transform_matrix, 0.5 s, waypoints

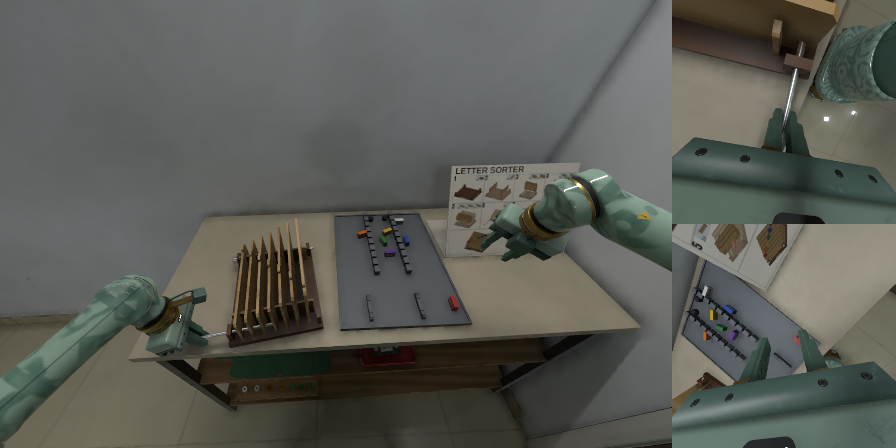R 506 -373 992, 35 0 -94, -60 -77 -22, 40. L 377 325 814, 6 -25 -97, -98 -21 0, 7. Base. Head 0 42. Camera 144 0 1399, 74 0 -67, 0 -100 0
right matrix: 0.722 -0.599 0.346 0.506 -0.639 -0.769 0.003 -0.373 0.264 -0.223 -0.938 0.992; gripper: 0.040
left matrix: 0.197 -0.979 0.057 0.377 -0.946 -0.205 -0.252 0.325 0.258 -0.004 -0.966 0.814; gripper: 0.007
base: 0.000 0.000 0.000
head: 0.001 0.734

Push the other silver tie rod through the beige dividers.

right matrix: 0.722 -0.599 0.346 0.506 -0.639 -0.769 0.004 -0.373 0.264 -0.224 -0.938 0.992
left matrix: 0.195 -0.979 0.059 0.384 -0.944 -0.204 -0.259 0.285 0.266 -0.005 -0.964 0.816; gripper: 0.000
head: 0.002 0.736
